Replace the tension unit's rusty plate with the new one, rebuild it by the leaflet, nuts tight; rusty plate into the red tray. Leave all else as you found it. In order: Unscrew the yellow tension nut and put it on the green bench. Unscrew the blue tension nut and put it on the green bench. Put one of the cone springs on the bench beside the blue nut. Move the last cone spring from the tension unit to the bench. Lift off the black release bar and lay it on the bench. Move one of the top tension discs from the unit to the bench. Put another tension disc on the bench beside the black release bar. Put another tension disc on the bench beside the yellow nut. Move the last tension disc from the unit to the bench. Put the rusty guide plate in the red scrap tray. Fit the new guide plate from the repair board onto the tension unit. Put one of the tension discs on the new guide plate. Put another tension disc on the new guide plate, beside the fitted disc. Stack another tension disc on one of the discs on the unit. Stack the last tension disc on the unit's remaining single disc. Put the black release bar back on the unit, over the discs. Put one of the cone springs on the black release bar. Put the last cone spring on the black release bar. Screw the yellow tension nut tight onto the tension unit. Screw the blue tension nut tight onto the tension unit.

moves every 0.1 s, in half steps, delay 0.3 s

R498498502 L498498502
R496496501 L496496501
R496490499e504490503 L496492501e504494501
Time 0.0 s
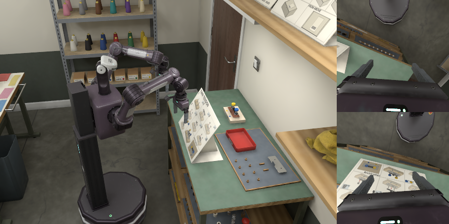C533 R515757632500600500453500588110e453691588 L487767741500600500453500588110e409694749

R496480499e504482503 L496482499e504484501
R498472502e506474503 L498474500e504476499
R498466502e506466503 L498466502e504468499
R498458502e503458505 L498458502e504462499
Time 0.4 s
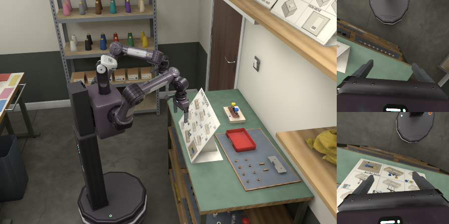C533 R515755632500600500453500588110e453689588 L487764741500600500453500588110e409692749

R496452501e503456507 L496452501e503458496
R496444499e500454510 L496446499e503456492
R498450500e501454508 L496452499e505458495
R498456502e503456507 L496456501e505460497
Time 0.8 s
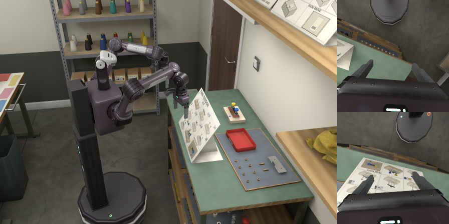C533 R515746632500600500453500588110e452681588 L487755741500600500453500588110e409684749

R498458502e505460505 L498458502e504462499
R496460501e506460503 L498460502e504462499
R496460501e504460503 L498460500e504462499
R496456499e503458505 L496458501e504460499
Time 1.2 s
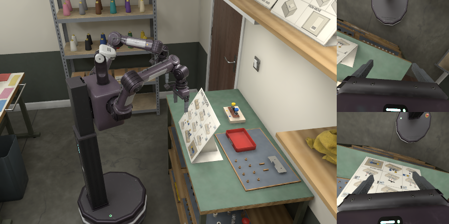C533 R515736632500600500453500588110e452673589 L487746741500600500453500588110e409677748

R496456499e506460503 L496460501e504460499
R498456502e505460505 L496458501e504462499
R498460502e505460505 L498458500e504462499
R496458501e503458505 L498458500e505460497
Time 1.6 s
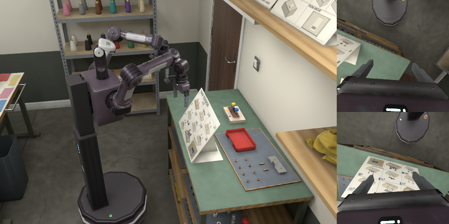C533 R515726632500600500453500588110e452662589 L487736741500600500453500588110e409665748

R496458501e504458503 L496460501e504460499
R496456501e505458505 L496458501e504460499
R496458501e506460503 L496458501e506462499
R498458500e505460505 L496458501e506462499
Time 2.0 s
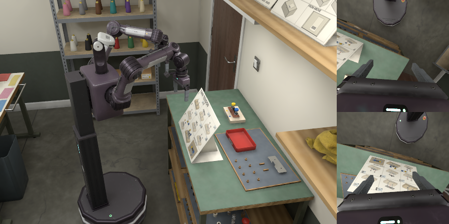C533 R515718632500600500453500588110e452655589 L487728741500600500453500588110e409658748

R498458500e503458505 L498458502e505462497
R496456501e503458505 L498458500e505460497
R496458501e506458503 L496458499e504462499
R496460501e506460503 L496460501e504462501
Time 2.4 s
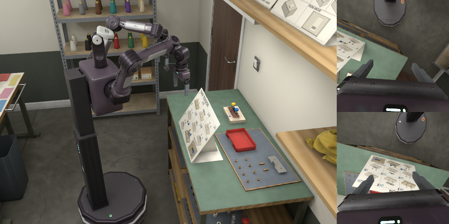C533 R515708632500600500453500588110e452644589 L487718741500600500453500588110e409647748

R496460501e505460505 L496460501e504462499
R498458502e505460505 L496460501e504462499
R498458502e505458505 L496458501e504462499
R496458501e503458505 L496458501e506462499
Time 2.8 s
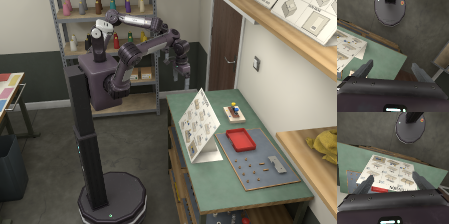C533 R515700632500600500453500588110e452637589 L487710741500600500453500588110e409640748

R496458499e504460503 L498460502e506462499
R496462499e506462501 L496464499e506462501
R496470501e509464497 L496472499e505466505
R496480501e508476499 L496480501e506476503
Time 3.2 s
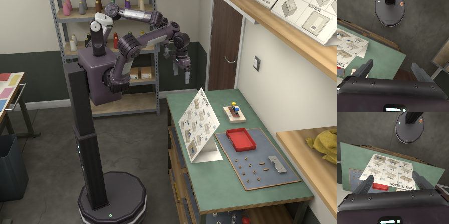C533 R515690632500600500453500588110e452626589 L487700741500600500453500588110e409629748

R496488501e506488503 L496488501e504490499
hold
hold
hold
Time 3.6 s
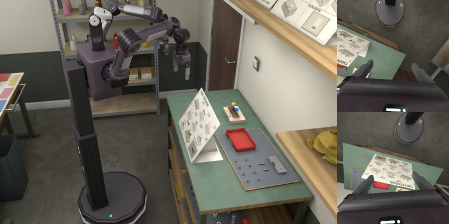C533 R515686632500600500453500588110e453620588 L487696741500600500453500588110e409623749

L496498501 B502499495
B506498487
B511496476
B515494466
B519492457
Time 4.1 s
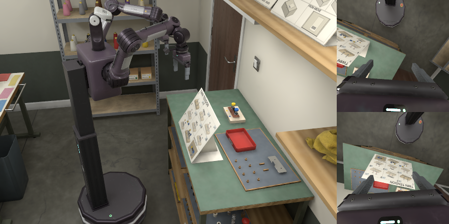C533 R514685631500600500453500589110e452620587 L488695740500600500454500589110e412623749

R502500496 B522491448
B525489441
B528488434
B530487429
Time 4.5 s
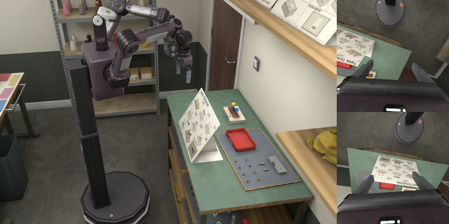C533 R518686620500600500462500592110e452620582 L501696731500600500462500593110e426624747

B531486425
B533485423
B533485422
B533485422
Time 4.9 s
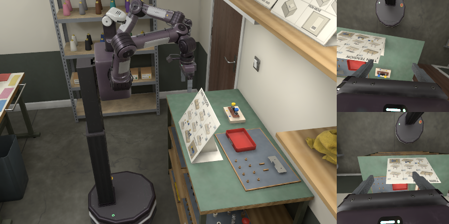C533 R520685595500600500481500598110e448620571 L526695708500600500481500598110e454623738

B532485424
B531486427
B529487432
B527489438
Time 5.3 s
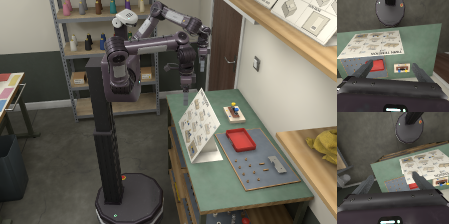C533 R517686565500600500505500600110e440620560 L549696673500600500505500600110e487623720

B524490444
B520491452
B517493461
B513495470
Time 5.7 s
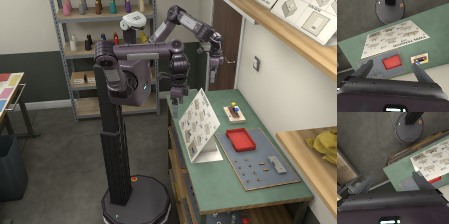C533 R506686538500600500528500596110e429620550 L563695635500600500528500596110e515623693

B508497480
B504499491
hold
hold
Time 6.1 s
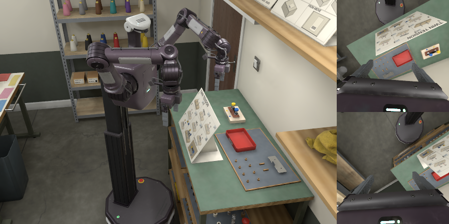C533 R499686526500600500538500593110e425620547 L566695617500600501538500593110e523623683

hold
hold
hold
hold
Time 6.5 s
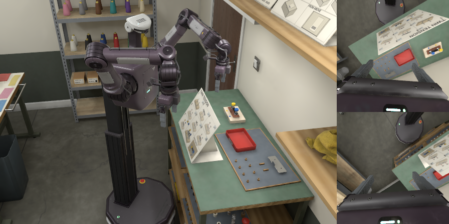C533 R498685526500600500539500592110e425620547 L566695616500600500539500592110e524623681

hold
hold
L509514529500530500460
R498498504 L521532554500562500460
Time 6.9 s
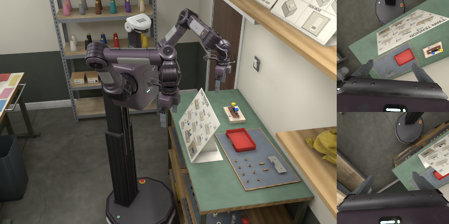C533 R498686525500600500539500592110e425620547 L566696615500600500539500592110e524623681

L529546573500586500460
L535554586500602500500e523518560
L538556589500608500460e533530564
L538558589500608500460e525528558
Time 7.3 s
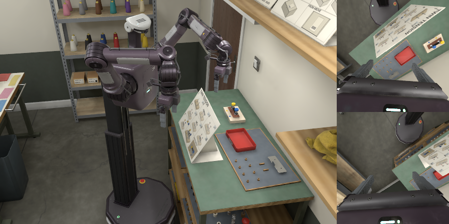C533 R498686525500600500539500592110e425620547 L568699620500600501559500580110e525624685

L537556587500608500460e521528554
L534554584500606500500e515526548
L533554583500604500500e514528543
L534554584499604498500e514532543
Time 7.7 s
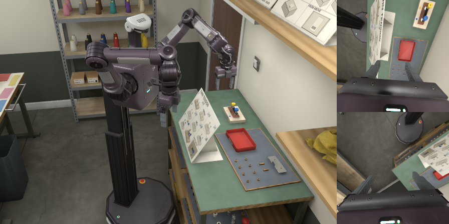C533 R499686526500600500539500592110e425620547 L578713641500600500600500503069e531630703

L534554584500604497500e518540545
L534554584502604499500e521550545
L536554583500606500500e521554542
L536554583500606500500e516552539
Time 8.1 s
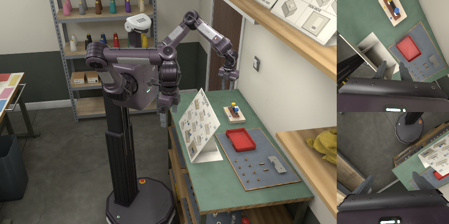C533 R498686525500600500539500592110e425620547 L585724657500600499578500438036e533635711

L536552583500606497500e513550536
L536552583500604497500e511548530
L534554582502604499500e511546522
L534554582502606499500e512544516
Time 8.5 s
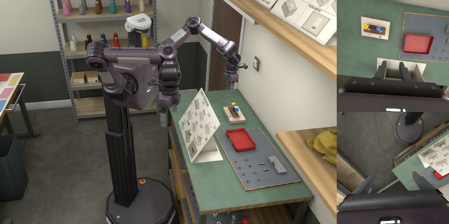C533 R499686526500600500539500592110e425620547 L594737676499600499510499401036e537646721

L536554583499606498500e512540511
L534554584500606500500e512540505
L534558584502604499500e517548501
L535562579500602497500e520556498
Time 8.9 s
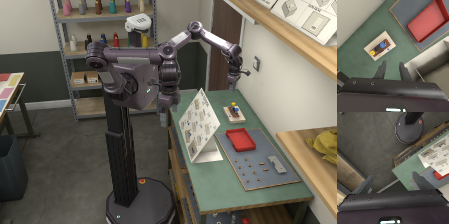C533 R498685526500600500539500592110e425620547 L603750696500600500428500430036e539658728

L527562564499586498500e519556494
L515554538500554500500e516548491
L505538517502528499500
L500516506
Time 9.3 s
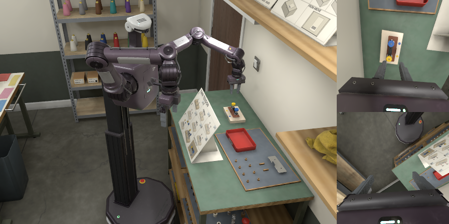C533 R499685526500600500539500592110e425620547 L611764714500600500400500500036e542669729

hold
hold
hold
hold
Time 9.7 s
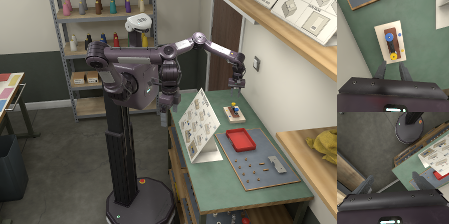C533 R499685526500600500539500592110e425620546 L613772718500600500402500519036e543673728

hold
hold
hold
hold
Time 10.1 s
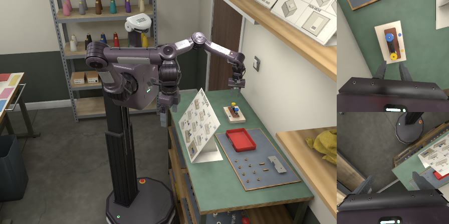C533 R499685526500600500539500592110e425620546 L613771718500600500402500518036e543673728

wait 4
L494496500
hold
L496496498
hold
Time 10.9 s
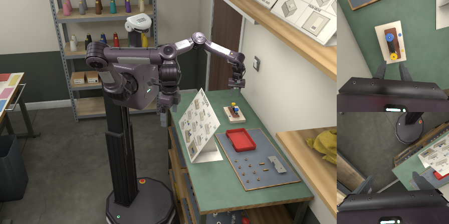C533 R499685526500600500539500592110e425620546 L613771718500600500402500518036e543673728

hold
L493518498
L493540498e508532493
L493558498
L494564500
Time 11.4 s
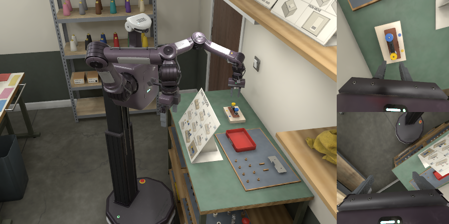C533 R499685526500600500539500592110e425620546 L613771718500600500402500518036e543673729

L496550498
L496532498
L497516500
L497508500
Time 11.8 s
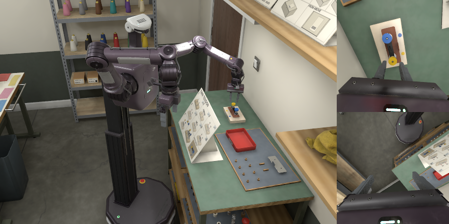C533 R499685526500600500539500592110e425621547 L612783718500600500402500518036e544680728

hold
hold
L497498500500500500478
hold
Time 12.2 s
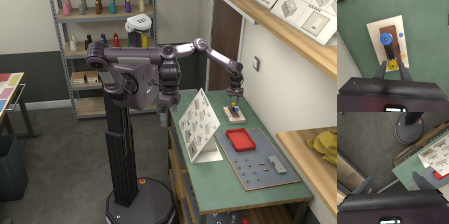C533 R498685526500600500539500592110e425621547 L612788718500600500402500518036e545683726

hold
hold
hold
hold
hold
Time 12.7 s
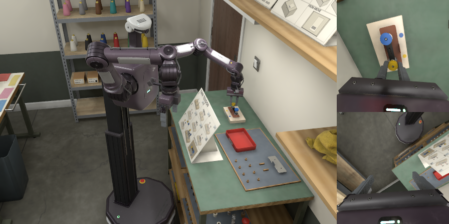C533 R499685526500600500539500592110e425621547 L612788718500600500402500518026e545683726

hold
L496498498500452500500
L496498498500402500500
L496498498500386500500
L496498498500384500500
L496498498500384500500
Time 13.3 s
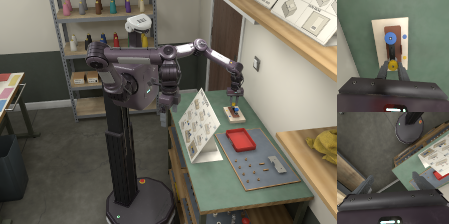C533 R499685526500600500539500592110e425621547 L612788718500600500400500493026e545683726

L496498498500386500500
L496496498500384500500
L496496498500384500500
L496496498500384500500
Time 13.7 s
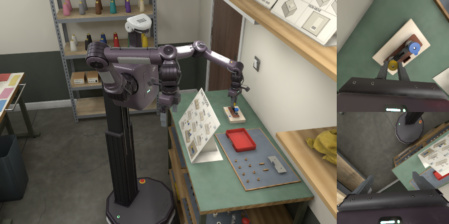C533 R499685526500600500539500592110e425621547 L612788718500600500451500413026e544688728

L496496498500384500500
L496496498500384500500
L496496498500384500500e508508491
L496496498500386500500
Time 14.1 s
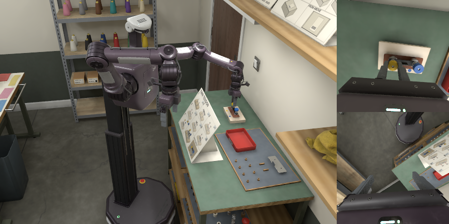C533 R499685526500600500539500592110e425621547 L612788718500600500537500407026e543692729

L496496498500386500500
L496496498500384500500
L496496498500384500500
L496496498500384500500
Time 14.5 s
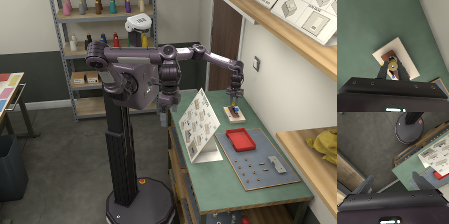C533 R499685526500600500539500592110e425620547 L612788718500600500595500469026e543694729

L496496498500384500500
L496496498500386500500
L496496498500386500500
L496496498500384500500
